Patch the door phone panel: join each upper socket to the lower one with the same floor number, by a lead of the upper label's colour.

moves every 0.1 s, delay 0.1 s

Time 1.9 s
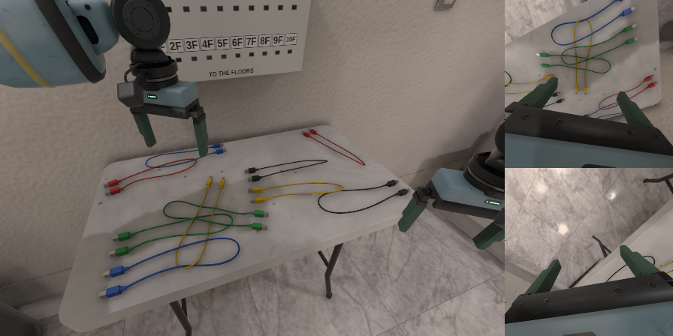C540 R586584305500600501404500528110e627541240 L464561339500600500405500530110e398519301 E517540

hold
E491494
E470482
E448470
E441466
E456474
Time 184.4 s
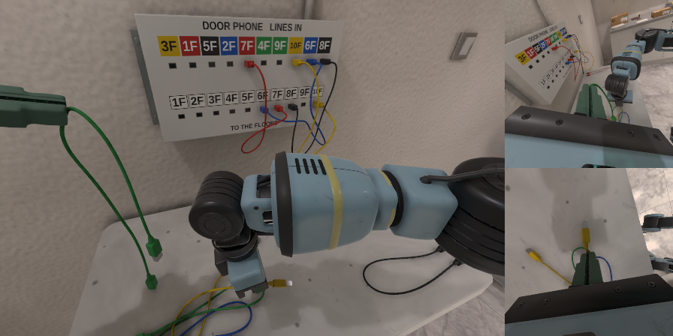C531 R505599307525597505520500402003e566539292 L455516304578528555538550422003e357534230 E502531

hold
hold
R496499504500496500500 L497500501498500498500
R492499509500492499500 L493500501496500496500
R488498512501488499500 L488500501494500494500
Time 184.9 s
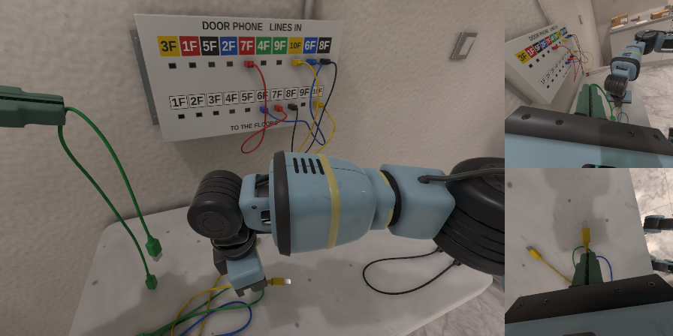C531 R504599309525597506524500403003e566539292 L454516304579527555539547421003e357534230 E502531

R486498514501485499500 L486500502493500493500
R485498515501485499500 L486500502492500493500
R485499515501485499500 L486500502492500492500
R485500514501484499500 L486500502492500492500
R485500514501484500500 L486500502493500492500
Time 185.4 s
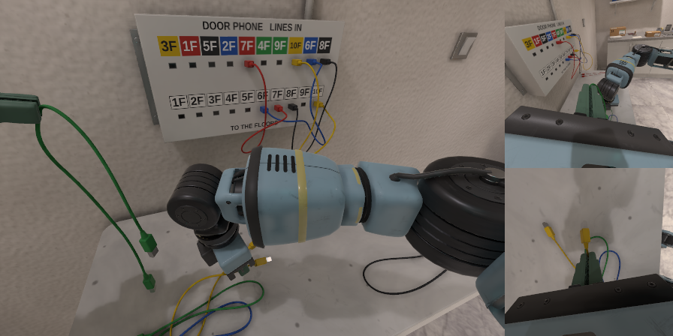C531 R496598316525596514550500413003e558538292 L447515305582524551544530415003e356539226 E502531

R485500514501485500500 L488500502494500494500
R486501513501485499500 L491500502495500495500
R485502512501484499500 L494500501497500497500
R486503512501484500500e490497498 L496500500498500498500
R486503512501485500500e491499498 L498500500
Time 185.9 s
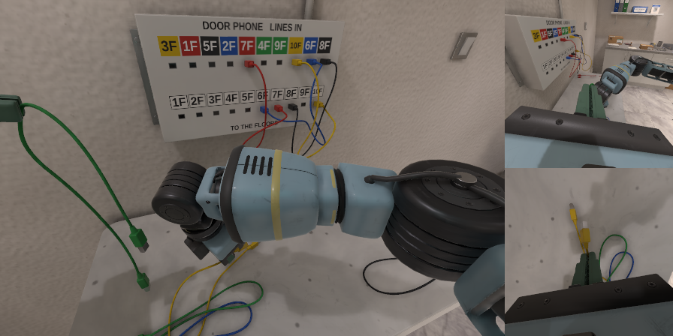C531 R488599323521595522573500432003e551539291 L442516306585520549546518413003e355542224 E502531

R486503512501485500500e489503499
R486507511500484500500e491505499
R486509511501484500500
R486515511501485500500
R487521510501486500500
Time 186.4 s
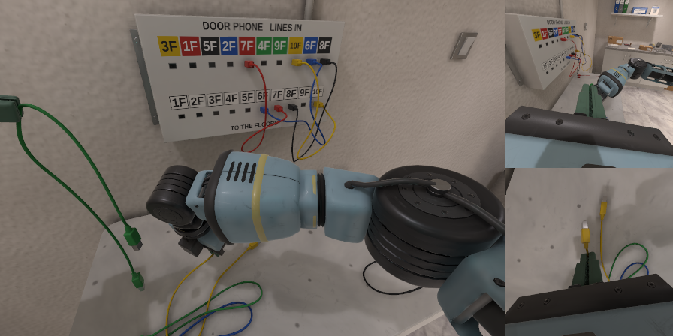C531 R480602330514595529590500456003e546540290 L441516306585520549546517413003e355542224 E502531

R491524507501490500500
R495522504501494500500
R498516502
R499511500500499500500
R500505500
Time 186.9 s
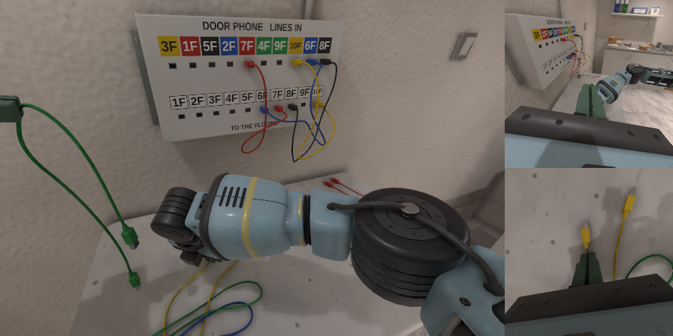C531 R477613333510594531595500469003e542547289 L441516306585520549546517413003e355542224 E502531

hold
hold
R500500500
hold
hold
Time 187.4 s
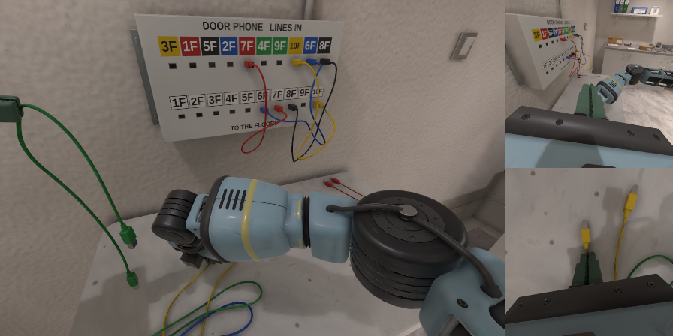C531 R477614333510594531595500469003e542548289 L441516306585520549546517413003e355542224 E502531

hold
hold
hold
hold
hold
